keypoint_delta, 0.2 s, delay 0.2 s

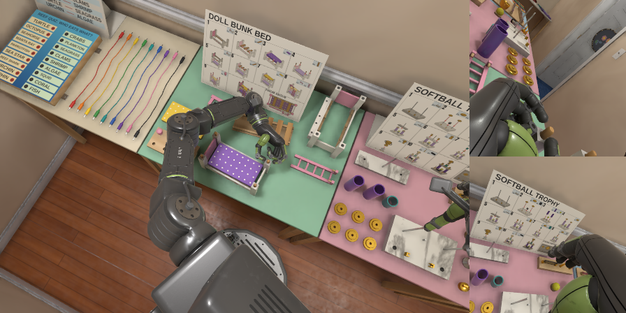R 431 623 93, 0 100 0, 75 0 66, 96, tips 15 -12 123, 21 106 124, 4 106 125, -13 107 122, -28 104 102. L 103 954 284, -25 13 -96, -97 -1 25, 10, tips 18 -29 106, 18 -65 108, 6 -43 74, -10 -40 64, -21 -38 58. Base. Camera 1829, -1 95 31, 100 1 0

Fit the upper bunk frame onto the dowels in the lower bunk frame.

R500500500 L519478529497523505506522502t500501500i500500500m500500500r500500501l500499500 B500500500
